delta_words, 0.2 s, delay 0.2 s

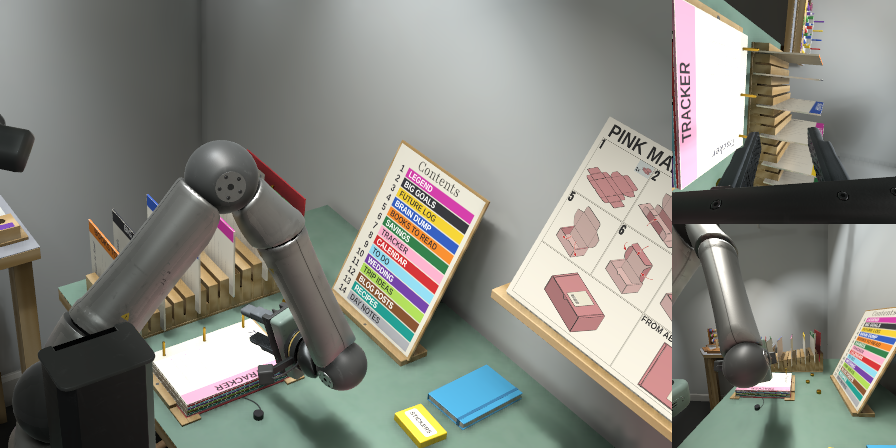R -67 1131 1421, -64 27 72, -29 -95 10, 45. Camera 1282, 3 54 84, 100 -6 0

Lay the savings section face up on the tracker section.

R right 13 up 75 away 73 tipnear 1 ccw 15 tipright 20
